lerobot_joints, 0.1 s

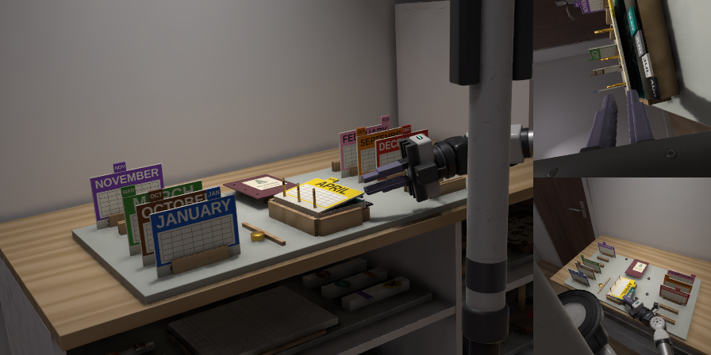R joints 89 65 -127 132 127 -34 0, 509 173 83, 4 98 -19, 7 -20 -98, 13. Torso joints 686. Base. Camera -604 544 418, 95 -16 -26, -18 -98 -8
{"j1.pos": 89.4, "j2.pos": 64.9, "j3.pos": -127.1, "j4.pos": 131.9, "j5.pos": 127.3, "j6.pos": -33.9, "j7.pos": -0.3, "grip.pos": 12, "t1.pos": 686.4, "forward.pos": 0.0, "left.pos": 0.0, "turn_left.pos": 0.0}

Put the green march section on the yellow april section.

{"j1.pos": 91.1, "j2.pos": 67.1, "j3.pos": -125.7, "j4.pos": 133.7, "j5.pos": 128.7, "j6.pos": -35.8, "j7.pos": -1.4, "grip.pos": 12, "t1.pos": 685.8, "forward.pos": -0.1, "left.pos": 0.1, "turn_left.pos": 0.0}
